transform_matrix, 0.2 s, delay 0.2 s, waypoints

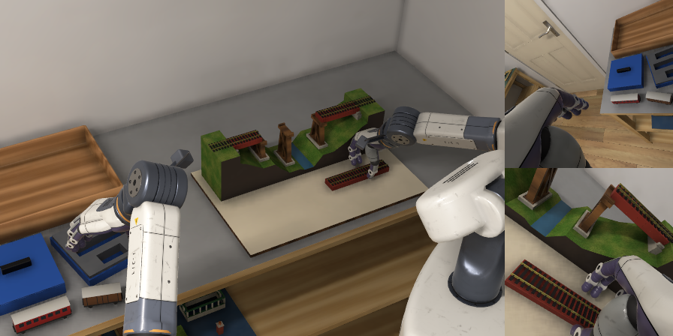R 443 -640 36, 1 0 -100, 83 -56 1, 44, tips 15 18 124, 23 77 125, 6 77 125, -10 40 65, -21 39 59. L 605 155 369, 0 0 -100, -100 0 0, 96, tips 15 12 123, 21 -106 124, 4 -106 125, -13 -107 122, -28 -104 102. Base. Camera -33 927 1373, 34 -69 -64, -88 -47 3
right matrix: 0.562 0.827 0.007 0.443 0.827 -0.562 -0.002 -0.640 0.002 0.007 -1.000 0.036; gripper: 0.044; thumb: 0.015 0.018 0.124; index: 0.023 0.077 0.125; middle: 0.006 0.077 0.125; ring: -0.010 0.040 0.065; little: -0.021 0.039 0.059
left matrix: 0.001 -1.000 -0.001 0.605 -1.000 -0.001 0.000 0.155 0.000 0.001 -1.000 0.369; gripper: 0.096; thumb: 0.015 0.012 0.123; index: 0.021 -0.106 0.124; middle: 0.004 -0.106 0.125; ring: -0.013 -0.107 0.122; little: -0.028 -0.104 0.102
base: 0.000 0.000 0.000

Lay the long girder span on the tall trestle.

right matrix: 0.561 0.828 -0.004 0.443 0.828 -0.561 0.001 -0.640 -0.001 -0.004 -1.000 0.024; thumb: 0.015 0.016 0.124; index: 0.023 0.076 0.125; middle: 0.006 0.076 0.125; ring: -0.010 0.040 0.066; little: -0.022 0.039 0.059
base: 0.000 0.000 0.001
